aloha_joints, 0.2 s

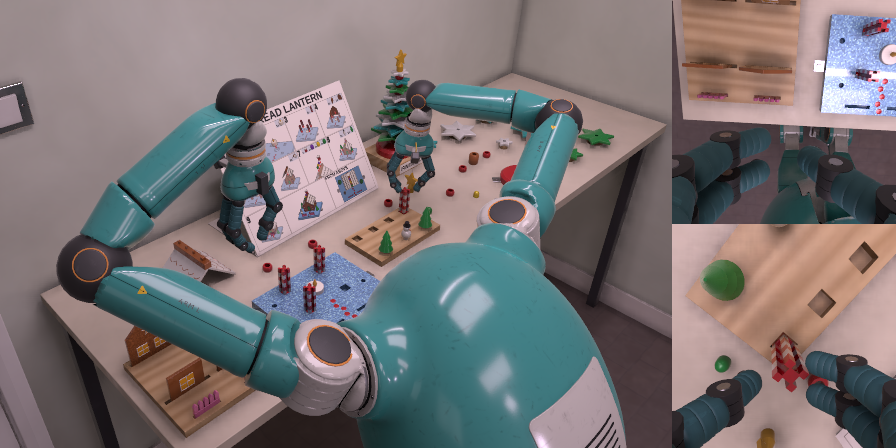R joints 116 104 -82 103 106 -84 -19, 486 -422 94, 5 5 -100, 71 70 7, 28, tips 0 -23 146, 12 22 147, -12 22 147. L joints 139 69 -50 115 -48 115 3, 342 147 306, 0 0 -100, 0 -100 0, 17, tips 0 17 145, 12 -17 147, -12 -17 147. Torso joints 330. Base. Camera -364 642 937, 59 -57 -58, -69 -72 0
[2.418, 1.202, -0.870, 2.008, -0.837, 2.009, 0.045, 0.13, 0.000, 0.017, 0.145, 0.012, -0.017, 0.147, -0.012, -0.017, 0.147, 2.024, 1.820, -1.427, 1.798, 1.844, -1.472, -0.337, 0.22, 0.000, -0.023, 0.146, 0.012, 0.022, 0.147, -0.012, 0.022, 0.147, 0.330, 0.000, 0.000, 0.000]

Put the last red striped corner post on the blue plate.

[2.418, 1.202, -0.870, 2.008, -0.837, 2.009, 0.045, 0.13, 0.000, 0.018, 0.146, 0.012, -0.017, 0.146, -0.012, -0.017, 0.146, 1.994, 1.819, -1.439, 1.811, 1.832, -1.429, -0.336, 0.22, 0.000, -0.023, 0.146, 0.012, 0.022, 0.147, -0.012, 0.022, 0.147, 0.330, 0.000, 0.000, 0.000]
